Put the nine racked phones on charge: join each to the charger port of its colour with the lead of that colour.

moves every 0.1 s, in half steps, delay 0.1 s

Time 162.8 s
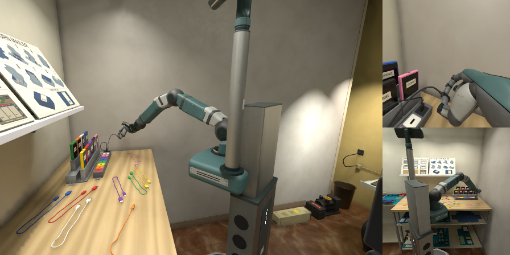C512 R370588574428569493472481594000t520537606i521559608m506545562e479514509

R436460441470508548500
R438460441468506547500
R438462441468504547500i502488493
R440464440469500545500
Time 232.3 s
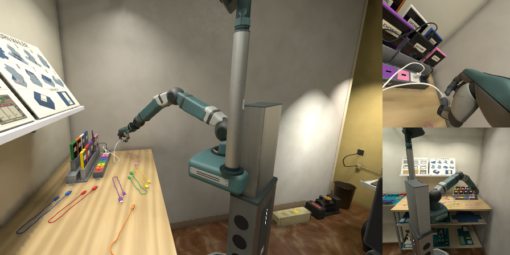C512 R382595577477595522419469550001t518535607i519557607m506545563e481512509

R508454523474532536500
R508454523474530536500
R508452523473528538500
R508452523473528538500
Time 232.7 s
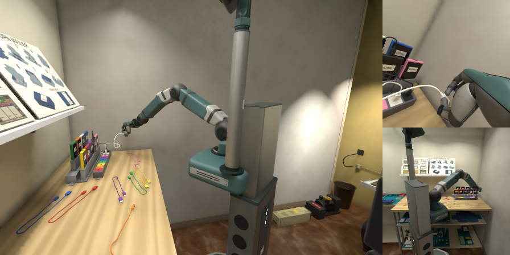C512 R382584582453587511447462575001t518535607i519557607m506545563e486505510

R507454521473526538500
R507456521473524538500
R510454522472524541500
R510454522472522541500t500514492
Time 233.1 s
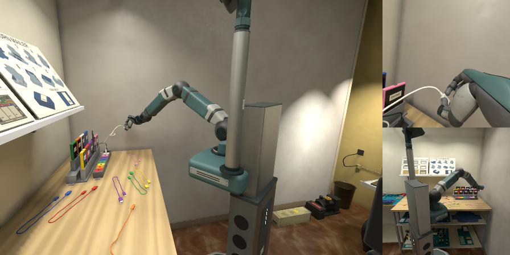C512 R383573586430571506473467591001t518535607i519557607m506545563e489502510

R507456521472520541500
R507454521473520543500
R507456521473518543500
R507456521472516541500
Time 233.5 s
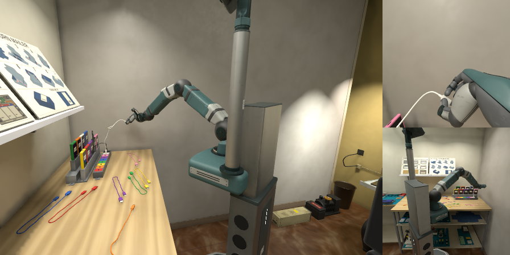C512 R384563590414551505493479598000t517534608i520553603m506545563e490500511

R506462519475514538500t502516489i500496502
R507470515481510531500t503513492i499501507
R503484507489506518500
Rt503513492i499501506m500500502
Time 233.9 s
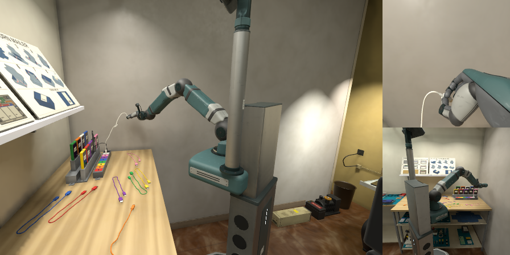C512 R385555593404528506505496600000t516537609i521546599m506545563e491500511

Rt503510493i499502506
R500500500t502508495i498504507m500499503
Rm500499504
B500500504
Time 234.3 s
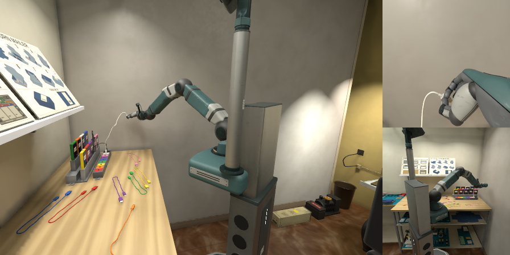C512 R385555593404528506505497600000t516537610i521546601m507544565e491500511

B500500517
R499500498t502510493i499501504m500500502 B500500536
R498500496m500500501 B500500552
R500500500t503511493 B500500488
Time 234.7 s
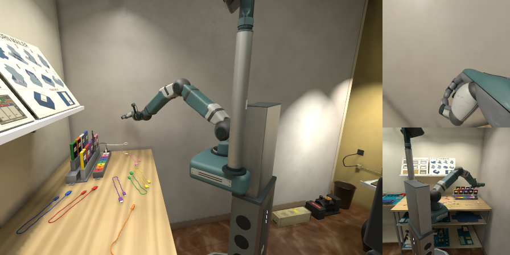C512 R375555581404528499498497600000t516537610i521547601m507544568e489500508

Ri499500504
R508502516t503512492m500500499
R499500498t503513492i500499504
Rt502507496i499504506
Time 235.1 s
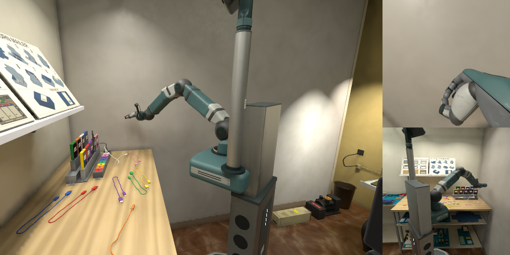C512 R381555589404528504503497600000t516538610i521546601m507544568e490500510

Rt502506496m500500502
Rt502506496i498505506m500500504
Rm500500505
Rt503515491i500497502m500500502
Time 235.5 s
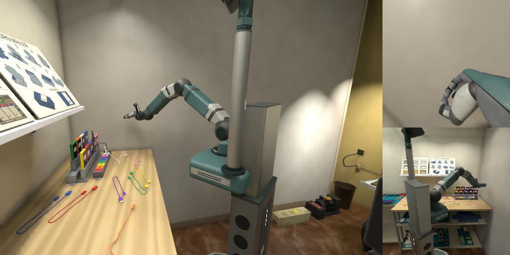C512 R381555588404528503502497600000t516537611i520548603m507543571e490500509

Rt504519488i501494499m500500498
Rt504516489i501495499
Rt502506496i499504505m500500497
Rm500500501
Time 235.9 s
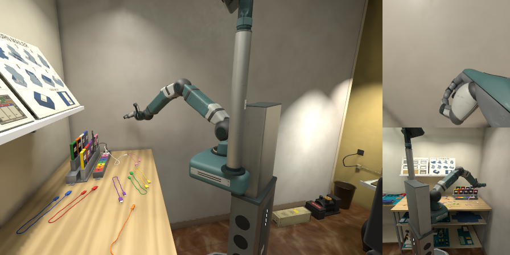C512 R381555588404528503502497600000t515538610i521545601m507543569e490500509

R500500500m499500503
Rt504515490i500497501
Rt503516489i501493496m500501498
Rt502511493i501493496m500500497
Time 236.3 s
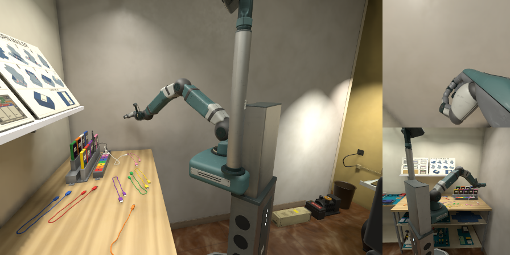C512 R381555588404528503502497600000t517541608i519551607m506543572e490500509

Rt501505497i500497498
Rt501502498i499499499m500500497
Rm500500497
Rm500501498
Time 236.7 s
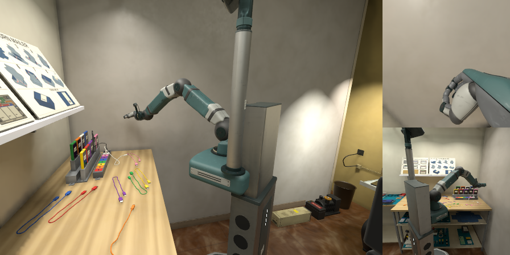C512 R381555588404528503502497600000t517541607i519552607m506544567e490500509

R501512497502498490500t501500499i500501500m500500501
R501530493508496477500t500493500i499508501m500501503
R502546490511492465500t500487501i498515501m500500504
R502560488512488456500t500487500i498514501m500500504
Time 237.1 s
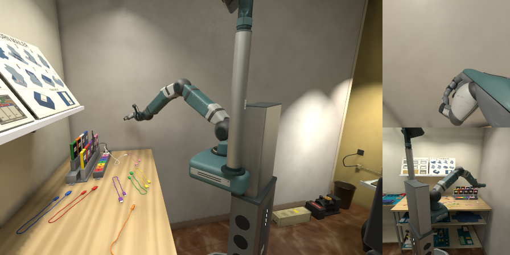C512 R381561587409542502498492600001t517535607i519559608m506544569e489500509

R504566488515484453500i499509500m500501503
R504568488514482451500m500500504
R502566488512480452500i500500499
R502566488513476453500t501500500
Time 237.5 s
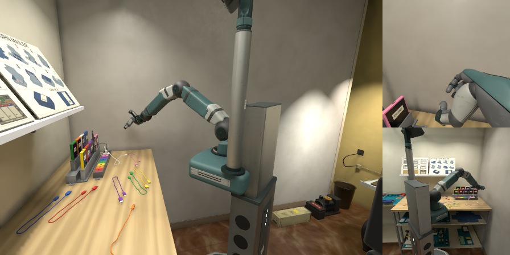C512 R383577584430571496480485597014t517527607i518567608m506544573e487503510

R502568488511474454500i500499500
R502568488509472455500
R502568488510470457500t500501499
R499570487508468458500
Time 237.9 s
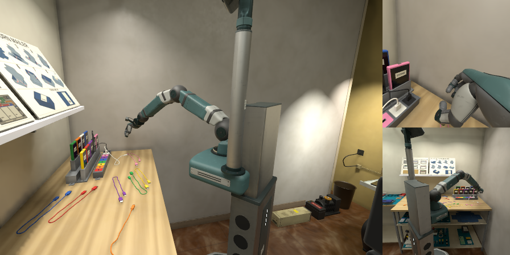C512 R384591582455589492460487591014t518527607i518567608m506544574e485509512

R499570487506468458500
R501570487507466460500
R502570488505468465500
R501572491504474472500
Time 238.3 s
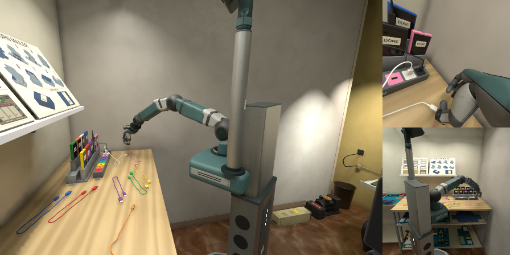C512 R385606579486598490436499577013t517528606i518567608m506544574e480521514

R500568494502482484500
R499558498501492493500
R500536500
hold
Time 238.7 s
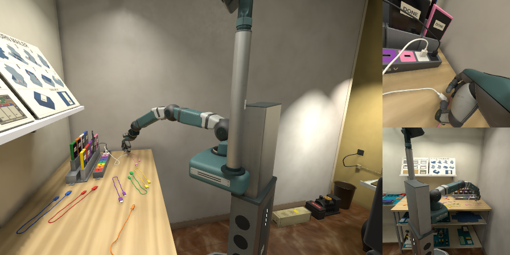C512 R386621578498599490428506569013t517528606i518567608m506544574e476537516

hold
hold
hold
R492510508504494500500t500502500i500497500
R486518514511490500500t500501500i500498499
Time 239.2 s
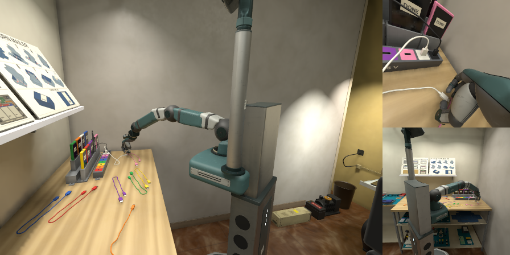C512 R385621578498600491428505569012t517528606i518567608m506544574e476538516

R486526514511490500500t500503499i500496498m500500498
R489524511507492501500t500499500i500499500m500499500
R496524506t500502500i500498500m500500499
R499522503t500499501i500500501m500500501
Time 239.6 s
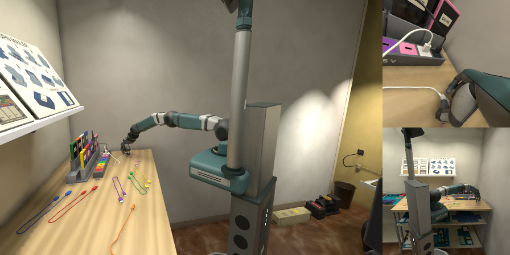C512 R383626581498600497424501564009t518529606i518564607m506543573e476547516

R501514502501500502500t500502499i500498499m500500499
R500506500t500499500i500499500m500500501
Rt500502500i500498500m500500499
Rt500503499i500497499m500500497
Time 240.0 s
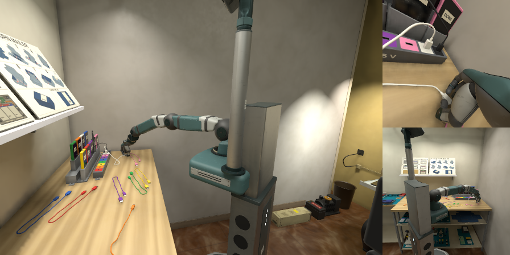C512 R383628582497600497424499564008t518530605i518562607m506543573e476549516

Rt500504499
Ri500497499m500500497
Rt500502500m500500497
Rt500502500i500498500m500500497
